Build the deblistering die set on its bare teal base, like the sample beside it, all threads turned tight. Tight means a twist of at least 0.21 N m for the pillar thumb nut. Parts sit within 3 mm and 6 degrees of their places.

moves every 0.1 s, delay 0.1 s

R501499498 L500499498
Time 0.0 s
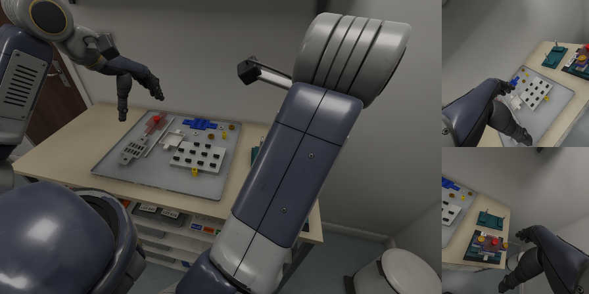C542 R538568321500600500554500584096t515488623i521606624m504606625r487607622l472604602e491570255 L451566361500600500446500416096t515512623i521394624m504394625r487393622l472396602e395567301 E533542

B501502501
B502507505
B504513510
B505520515
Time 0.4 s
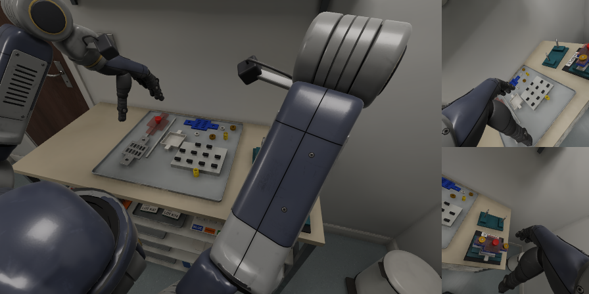C542 R538567321500600500554500584096t515488623i521606624m504606625r487607622l472604602e491570256 L450565361500600500446500416096t515512623i521394624m504394625r487393622l472396602e395567302 E533542

R497500501 L498501501 B507527520
B509533524
B510538528
B511543531
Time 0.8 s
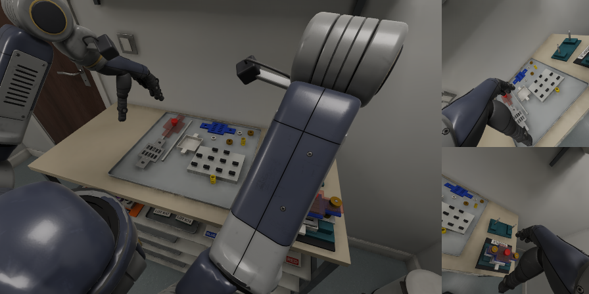C542 R538567321500600500554500584096t515488623i521606624m504606625r487607622l472604602e490570256 L450566361500600500446500416096t515512623i521394624m504394625r487393622l472396602e395567301 E533542

B512547535
B513551538
B513554540
B514557542
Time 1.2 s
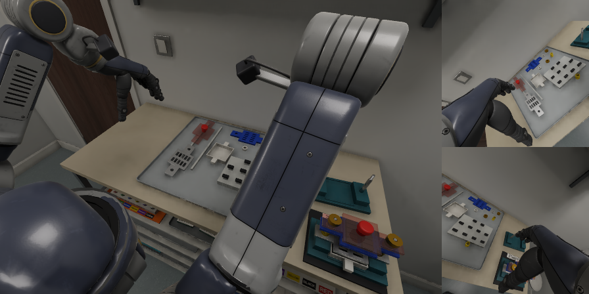C542 R538567321500600500554500584096t515488623i521606624m504606625r487607622l472604602e490570256 L450566361500600500446500416096t515512623i521394624m504394625r487393622l472396602e395567301 E533542

B515558543
B515559544
B514560544
B514560544
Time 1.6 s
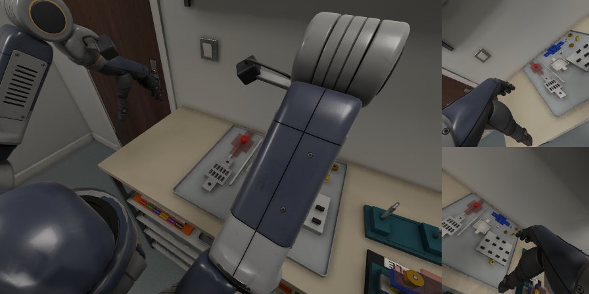C542 R538568321500600500554500584096t515488623i521606624m504606625r487607622l472604602e490570255 L450566361500600500446500416096t515512623i521394624m504394625r487393622l472396602e395567301 E533542

B514558542
B514555541
B514552539
B513549537
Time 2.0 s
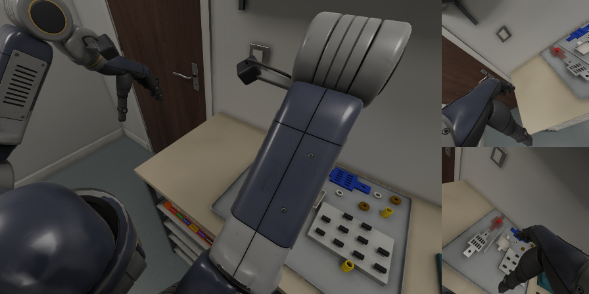C542 R538567320500600500554500584096t515488623i521606624m504606625r487607622l472604602e493570253 L451566360500600500446500416096t515512623i521394624m504394625r487393622l472396602e398567300 E533542

B512545533
B510540529
B509535526
B508529522
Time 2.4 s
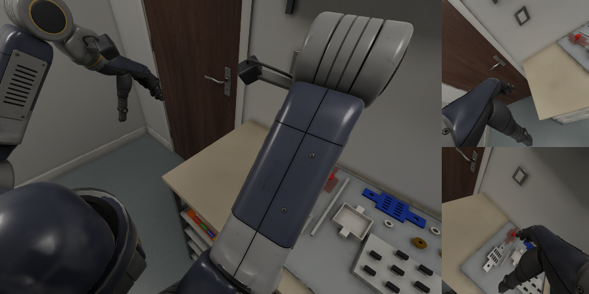C542 R538567320500600500554500584096t515488623i521606624m504606625r487607622l472604602e491570255 L451566360500600499446500416096t515512623i521394624m504394625r487393622l472396602e396567300 E533542

B506523517
B504517512
B503510508
hold
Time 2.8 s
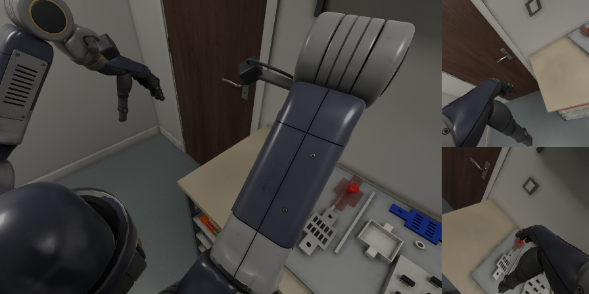C542 R538567320500600500554500584096t515488623i521606624m504606625r487607622l472604602e491569255 L451566360500600500446500416096t515512623i521394624m504394625r487393622l472396602e396567300 E533542

hold
hold
E491500
E470501
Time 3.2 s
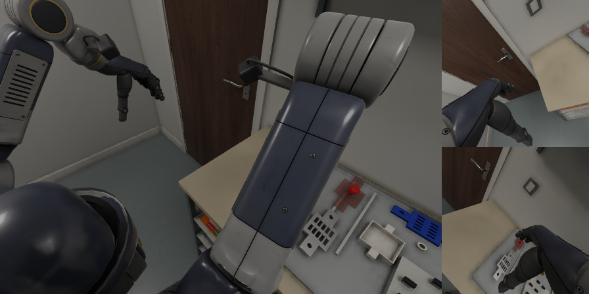C542 R537567321500600500554500584096t515488623i521606624m504606625r487607622l472604602e490570256 L450565360500600500446500416096t515512623i521394624m504394625r487393622l472396602e394567301 E532542

E438502
E405503
E377503
E360503
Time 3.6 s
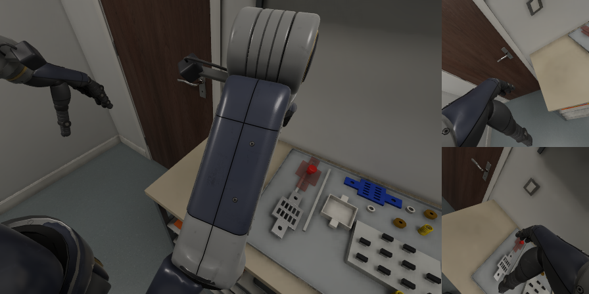C543 R496567329500600500514500599096t515488623i521606624m504606625r487607622l472604602e481569250 L400566329500600500486500401096t515512623i521394624m504394625r487393622l472396602e375567251 E508543

E353503
E359504
E377503
E405503
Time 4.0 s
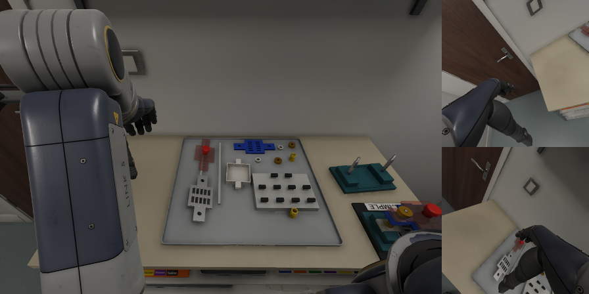C544 R446567313500600500462500592096t515488623i521606624m504606625r487607622l472604602e473569237 L363565264500600500538500408096t515512623i521394624m504394625r487393622l472396602e381567185 E477544

E441502
hold
hold
hold
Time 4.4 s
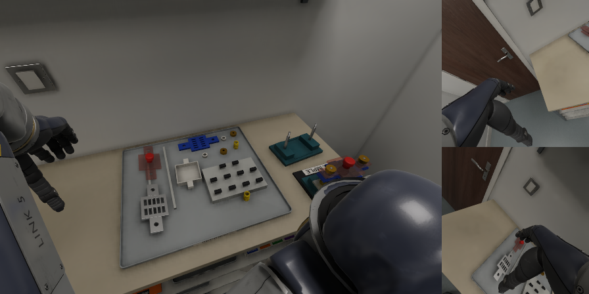C544 R430567301500600500444500583096t515488623i521606624m504606625r487607622l472604602e472569232 L359565236500600500556500417096t515512623i521394624m504394625r487393622l472396602e393567162 E466544

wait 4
Ri499500500m500496500
Ri497500500m500476497r500484501l500495502
Ri496500500m501449480r500456492l502471507
Ri495500500m502444456r502437465l506442492
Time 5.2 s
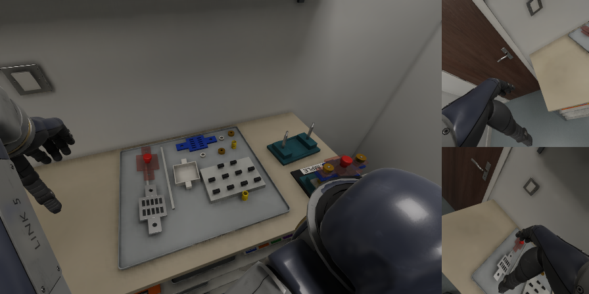C544 R430567301500600500444500583096t515488623i519606624m504592624r487598623l472601604e472569232 L359565236500600500556500417096t515512623i521394624m504394625r487393622l472396602e393567162 E466544

Rm502464456r503450448l507440464
Rm501486471r503476456l505464455
Rr501496478l501492466
Rm500499495l500501488
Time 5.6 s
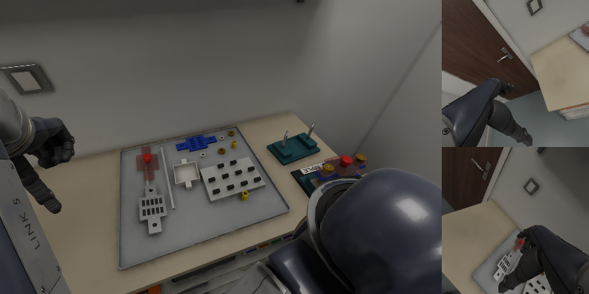C544 R430567301500600500444500583072t515488623i515605624m506544578r490539571l478538566e472569232 L359565236500600500556500417096t515512623i521394624m504394625r487393622l472396602e393567162 E466544

Rr500501496l501500495
Rl501500496
Rr500500498l500501497
Rr500500499l500500499
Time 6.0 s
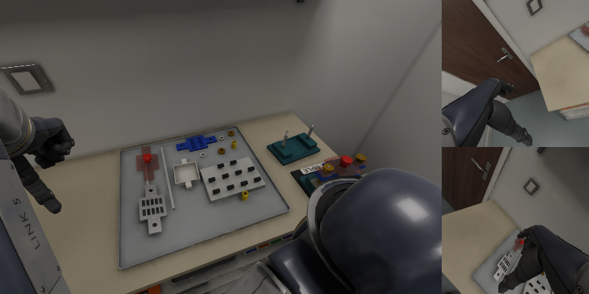C544 R430567301500600500444500583072t515488623i515605624m506544575r490540567l479539560e472569232 L359565236500600500556500417096t515512623i521394624m504394625r487393622l472396602e393567162 E466544

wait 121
R502499501
R501498505501501501500
R501496510503502502500e496504508
R501494515504503503500e494509513
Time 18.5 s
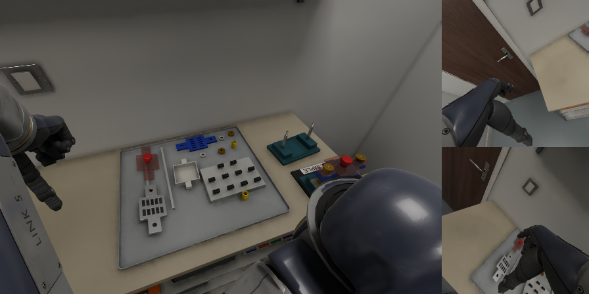C544 R430566304499600503445497584072t515488623i515605624m506544575r490540567l479539560e471569234 L359565236500600500556500417096t515512623i521394624m504394625r487393622l472396602e393567162 E466544

R501493520505503504500e492511519
R501491524506504505500e491513524
R501490528507504505500e491514527
R502489532508504505500e492517530
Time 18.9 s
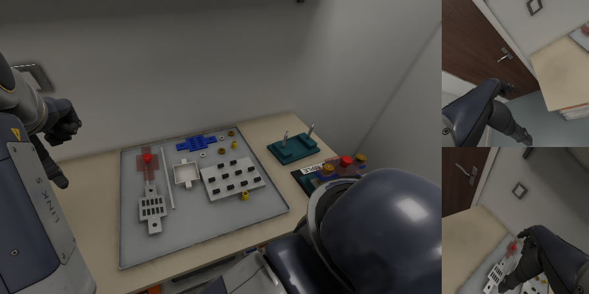C544 R429562314493599511450487586072t515488623i515605624m506544575r490540567l479539560e467575244 L359565236500600500556500417096t515512623i521394624m504394625r487393622l472396602e393567162 E466544

R503489535510505505500e493518536
R504489537511505505500e495521540
R505490537511504504500e498522544
R507492538512503503500e502523547
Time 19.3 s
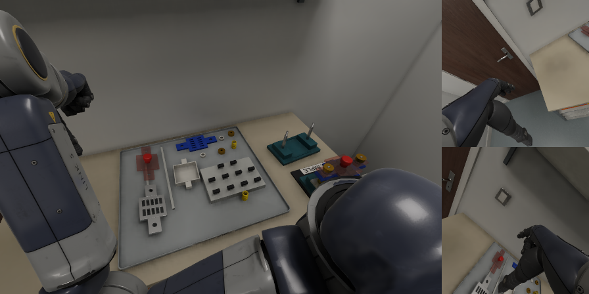C544 R430558330488596527457470585072t515488623i515605624m506544575r490540567l479539560e465583261 L359565236500600500556500417096t515512623i521394624m504394625r487393622l472396602e393567161 E466544

R507495538512503502500e507525549
R508500538512502500500e512526550
R509504537511501498500e516524549
R510510536509500497500e522524548
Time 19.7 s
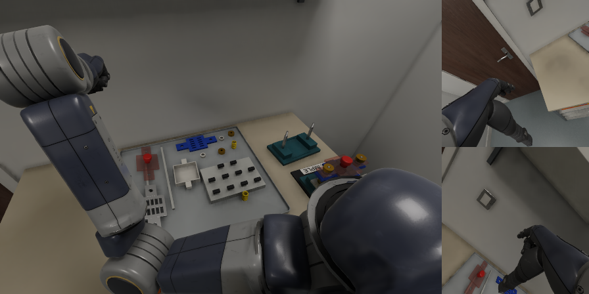C544 R433557348490589544460456580072t515488623i515605624m506544575r490540567l479539560e470594282 L359565236500600500556500417096t515512623i521394624m504394625r487393622l472396602e393567161 E466544

R510516535508499496500e527524547
R512523533506499495500e532524544
R514530531504498493500e536523540
R515535529501498493500e540522535
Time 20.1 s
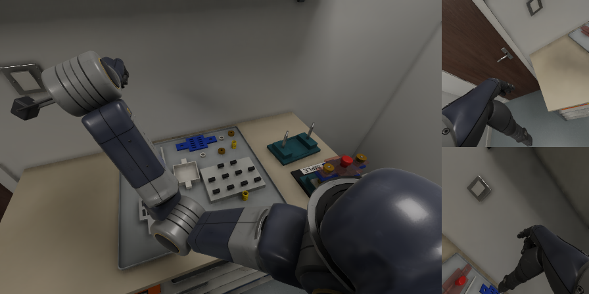C544 R437567363497585552454452575072t515488623i515605624m506544575r490540566l479539560e483604302 L359565236500600500556500417096t515512623i521394624m504394625r487393622l472396602e393567161 E466544

R517542526499498493500e542521529
R520547523497497492500e544520523
R522550519494497493500e544519518
R523552515492497494500e542517513
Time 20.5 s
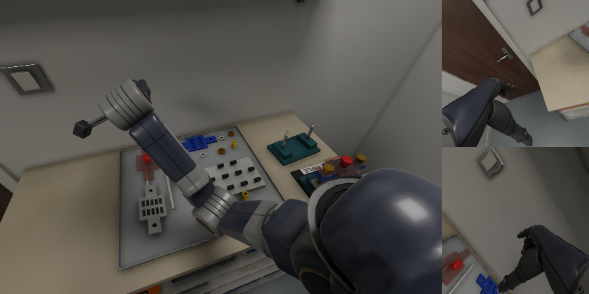C544 R445588373505588548446462575072t515488623i515605624m506544575r490540566l479539560e502613312 L359565235500600500556500417096t515512623i521394624m504394625r487393622l472396602e393567161 E466544

R524553510491498494500e541516508
R525552505490498495500e539514504
R525550501489498497500e536512500
R523547497488499498500e532511497
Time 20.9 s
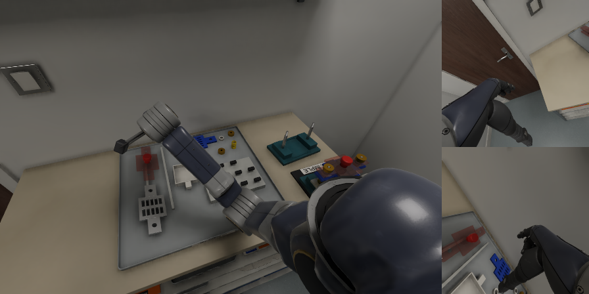C544 R456611375510593535441478578072t515488623i515605624m506544575r490540566l479539560e520620314 L359565235500600500556500417096t515512623i521394624m504394625r487393622l472396602e393567161 E466544

R521543494488499498500e527509496
R520539492489499499500e524508494
R518533491490500500500e521507493
R515528491491500500500e517505494
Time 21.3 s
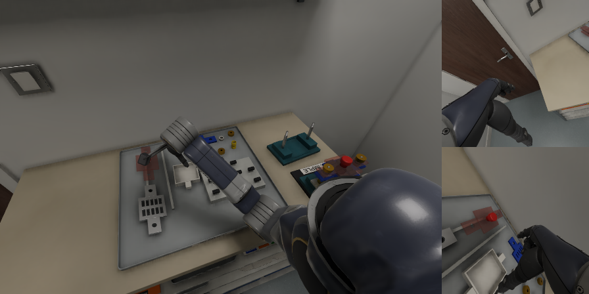C544 R464630371512598517441493580072t515488623i515605624m506544575r490540566l479539560e531624311 L359565235500600500556500417096t515512623i521394624m504394625r487393622l472396602e393567161 E466544

R512523491492500500500e513504495
R509517492494500501500e510503496
R506512494496500501500e507502497
R504507497497500500500
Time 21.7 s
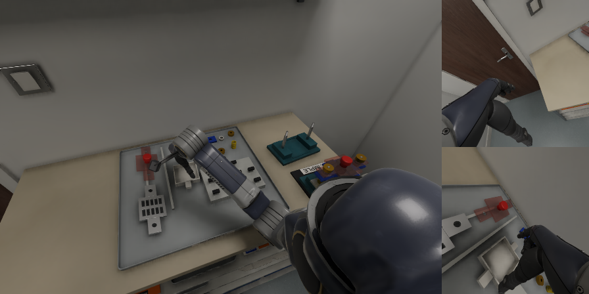C544 R467637368511599509441499580072t515488623i515605624m506544575r490540566l479539560e536626308 L359565235500600500556500417096t515512623i521394624m504394625r487393622l472396602e393567161 E466544

R503503498
hold
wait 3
R501499500
R501498500
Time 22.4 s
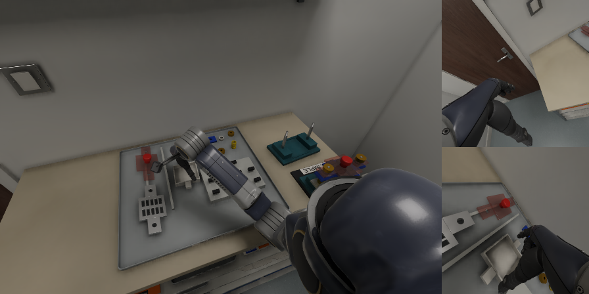C544 R468638367511599508441500580072t515488623i515605624m506544575r490540566l479539560e536626308 L359565235500600500556500417096t515512623i521394624m504394625r487393622l472396602e393567161 E466544

hold
hold
hold
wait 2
Re508495508
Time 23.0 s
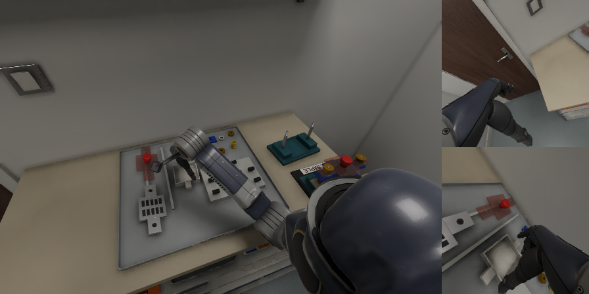C544 R468637367511599508441500580072t515488623i515605624m506544575r490540566l479539560e536626308 L359565235500600500556500417096t515512623i521394624m504394625r487393622l472396602e393567161 E466544

Re517489517
Re521484521
Re520481522
Re520479522
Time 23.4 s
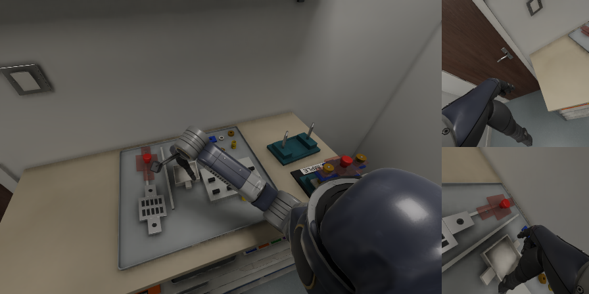C544 R468638367512599509441500580072t515488623i515605624m506544575r490540566l479539560e544619316 L359565235500600500556500417096t515512623i521394624m504394625r487393622l472396602e393567161 E466544

Re519476522
Re518473523
Re516470523
R501499499e514468522
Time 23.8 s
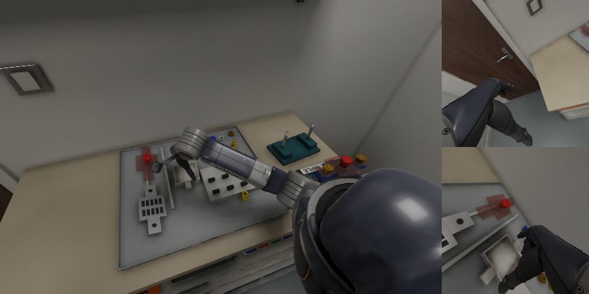C544 R468638367512599508441500580072t515488623i515605624m506544575r490540566l479539560e552608326 L359565235500600500556500417096t515512623i521394624m504394625r487393622l472396602e393567161 E466544

Re512465521
Re510463520
Re507461519
Re504463516
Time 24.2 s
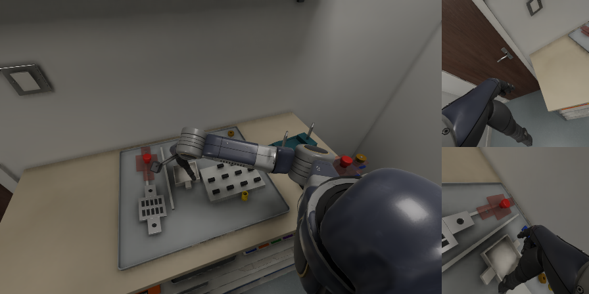C544 R468638367512599508441500580072t515488623i515605624m506544575r490540566l479539560e556592335 L359565235500600500556500417096t515512623i521394624m504394625r487393622l472396602e393567161 E466544

hold
hold
hold
hold
R501500500
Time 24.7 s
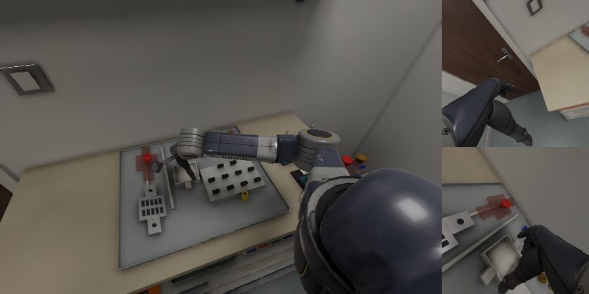C544 R468638367511599508441500580072t515488623i515605624m506544575r490540566l479539560e557587337 L359565235500600500556500417096t515512623i521394624m504394625r487393622l472396602e393567161 E466544

hold
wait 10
R501508499
R500517500
R500518500e499507498
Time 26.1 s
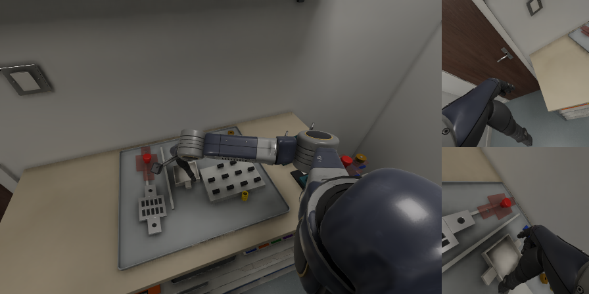C544 R468641367512599508441500580072t515488623i515605624m506544575r490540566l479539560e557589336 L359565235500600500556500417096t515512623i521394624m504394625r487393622l472396602e393567161 E466544

R500514500t500504501i500491502e500505498
R501508499t500512502i500490502e500503499
Rt500511501i500491501
R501499500t500502501i500498501
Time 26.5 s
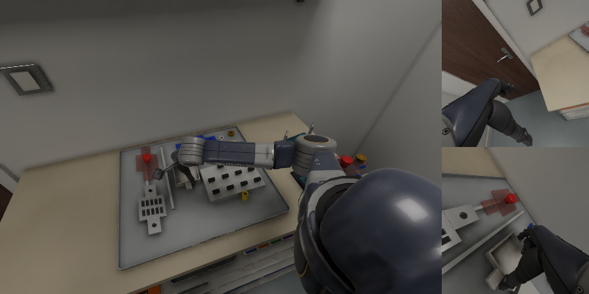C544 R467645367511599508441500580063t515494624i515599625m506544575r490540566l479539560e557590336 L359565235500600500556500417096t515512623i521394624m504394625r487393622l472396602e393567161 E466544

Rt500506502i500491502m500500498r500500499l500500499
Rt500513503i500483503m500500497r500500497l500500497
R501499499t501520503i501480502m500500497l501500497
R501495499m500500497r500500497
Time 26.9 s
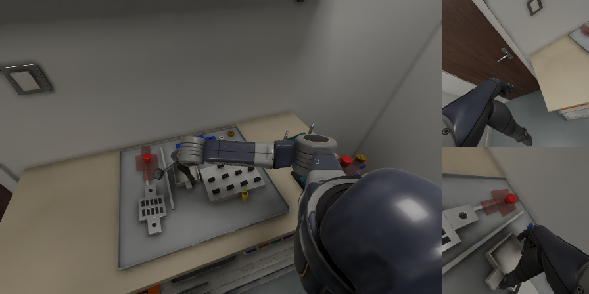C544 R467645367512599508441500580063t515493624i515597626m506544572r490540564l479539558e556590336 L359565235500600500556500417096t515512623i521394624m504394625r487393622l472396602e393567161 E466544

R501490499m500500497r500500497l501501497
R501486500m500500497r500500497
R501487500m500500497r500500497
R501492499m500500497r500500497l500500498
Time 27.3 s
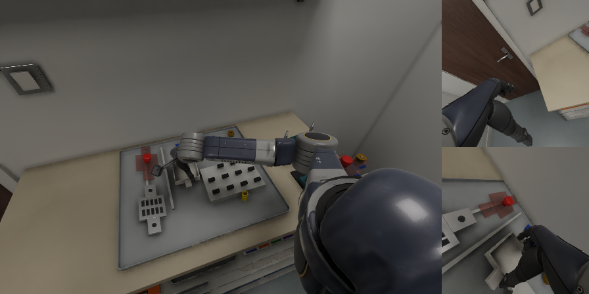C544 R467640367512599508441500580062t515493625i515597626m506544569r491540561l479540555e557588336 L359565235500600500556500417096t515512623i521394624m504394625r487393622l472396602e393567161 E466544

hold
Rm500500497r500501497l500500498
hold
R502498500m500500497l500501498
R506492501
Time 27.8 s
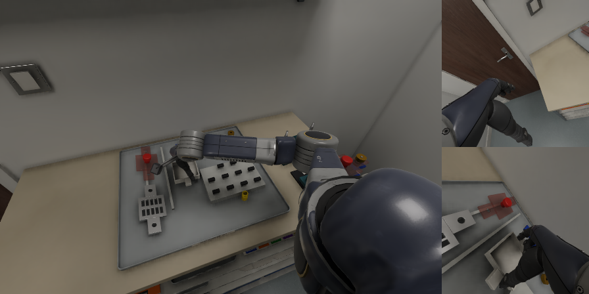C544 R468639367512599508441500580062t515493625i515597626m506544565r491541558l479540552e557588336 L359565235500600500556500417096t515512623i521394624m504394625r487393622l472396602e393567161 E466544

R511486503500499501500m500501498r499501499
R522482506e520488497
R532479509500499500500
R539477512500498500500r500501499l500501499
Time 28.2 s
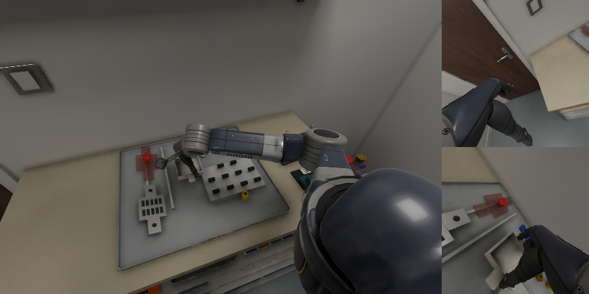C544 R474633369511599509440500580063t515493625i515597626m506545563r490541557l479541551e566584335 L359565235500600500556500417096t515512623i521394624m504394625r487393622l472396602e393567161 E466544

R543477513500498500500
R545477514500498500500e537485482
R546478514500498500500e535484480
R546480514500498500500e533487478
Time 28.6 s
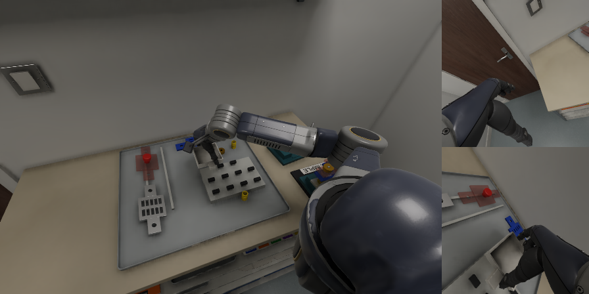C544 R495623376510599509437500578063t515493625i515597626m506545563r490542556l478542551e581578327 L359565235500600500556500417096t515512623i521394624m504394625r487393622l472396602e393567161 E466544

R547482514500498500500e529490477
R547482515500498500500
R547483515
R547485514500498500500
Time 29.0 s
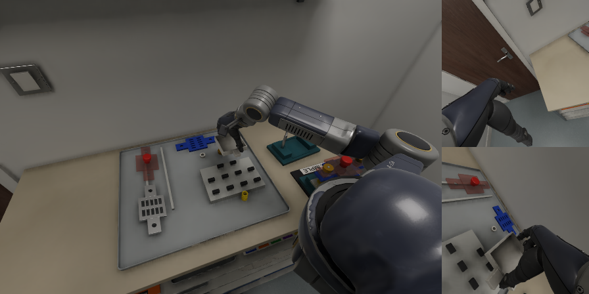C544 R512616382510599509435499576063t515493625i515597626m506545563r490542556l478542551e593575316 L359565235500600500556500417096t515512623i521394624m504394625r487393622l472396602e392567161 E466544

R548486514500498499500e517493480
R549487515500498499500
R549489515500498500500
R549491515500498500500
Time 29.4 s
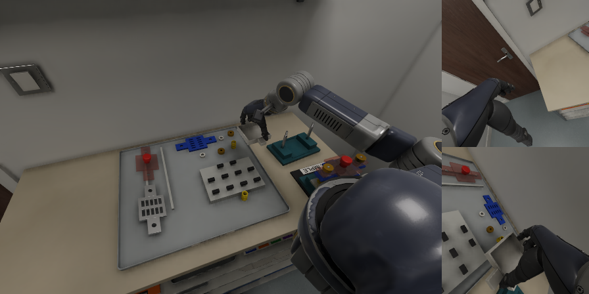C544 R536610389510599510433500574063t515493625i515597626m506545563r490542556l478542551e599574308 L359565236500600500556500417096t515512623i521394624m504394625r487393622l472396602e392567161 E466544

R549493514500498500500e506499490
R549497514e505498492
R549501515500498499500e502501496
R548508515500498499500e499507499
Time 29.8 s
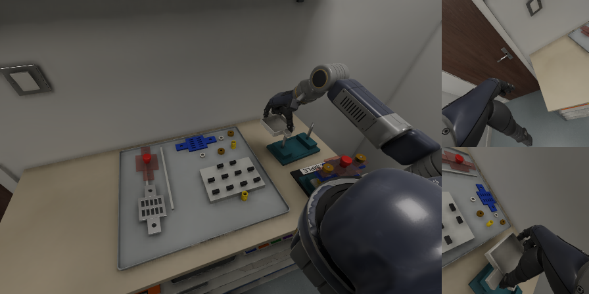C544 R555608395509599510431500572063t515493625i515597626m506545563r490542556l478542551e601574305 L359565236500600500556500417096t515512623i521394624m504394625r487393622l472396602e392567161 E466544

R545515514500498500500e498508500
R537527511501498500500e497513500
R529536508e495518502
R517540504500499499500e494519500
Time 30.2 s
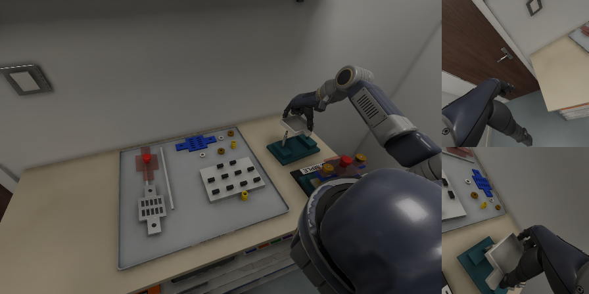C544 R574620401509599510429499570063t515493625i515597626m506545563r490542556l478542551e599580305 L359565236500600500556500417096t515512623i521394624m504394625r487393622l472396602e392567161 E466544

R507538501e494518500
R502529499e496514499
R500519499e497510499
R500509499e499504498
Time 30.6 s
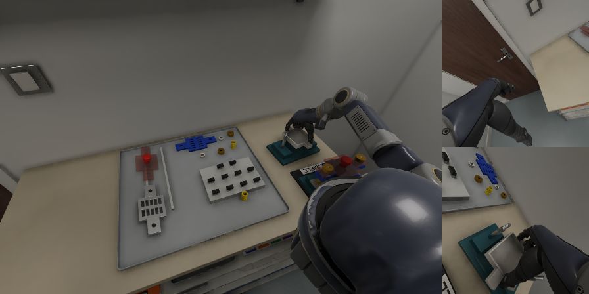C544 R576632402510599510428500570063t515493625i515597626m506545563r490542556l478542551e597586304 L359565236500600500556500417096t515512623i521394624m504394625r487393622l472396602e392567161 E466544

hold
hold
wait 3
R499498499
hold
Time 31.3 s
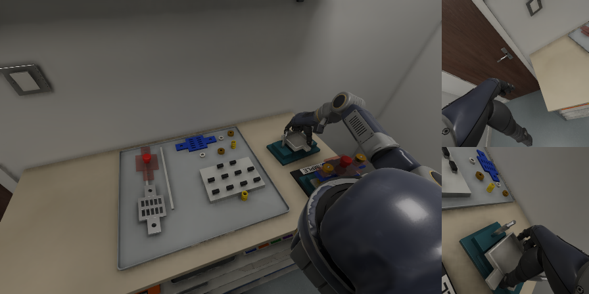C544 R576634402510599510428500570063t515493625i515597626m506545563r490542556l478542551e597586304 L359565236500600500556500417096t515512623i521394624m504394625r487393622l472396602e392567161 E466544

hold
hold
R500504499501501500500
R499510500
